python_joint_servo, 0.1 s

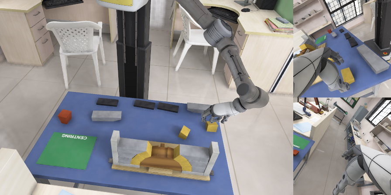R joints 44 106 -33 122 -93 60 -140, 488 -375 496, 0 0 -100, 100 0 0, 104, tips 9 -10 133, 25 112 135, 7 113 135, -11 113 131. L joints 9 58 -3 51 96 -92 -100, 368 662 67, -16 -6 -98, -34 94 -1, 69, tips 12 -8 134, 26 -93 135, 7 -93 136, -11 -44 71. Torso joints 906. Base. Camera 1141 606 799, -70 -27 -66, -39 92 4
right.servo_j([0.763, 1.852, -0.568, 2.126, -1.628, 1.055, -2.439])
right.gripper.move(0.104)
right.move_thumb(0.009, -0.010, 0.133)
right.move_index(0.025, 0.112, 0.135)
right.move_middle(0.007, 0.113, 0.135)
right.move_ring(-0.011, 0.113, 0.131)
left.servo_j([0.150, 1.013, -0.048, 0.898, 1.679, -1.604, -1.744])
left.gripper.move(0.069)
left.move_thumb(0.012, -0.008, 0.134)
left.move_index(0.026, -0.093, 0.135)
left.move_middle(0.007, -0.093, 0.136)
left.move_ring(-0.011, -0.044, 0.071)
torso.move(0.906)
base.move(0.000, 0.000, 0.000)

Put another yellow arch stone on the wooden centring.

left.servo_j([0.152, 1.011, -0.049, 0.893, 1.677, -1.603, -1.747])
left.gripper.move(0.066)
left.move_thumb(0.012, -0.010, 0.134)
left.move_index(0.025, -0.091, 0.135)
left.move_middle(0.007, -0.091, 0.136)
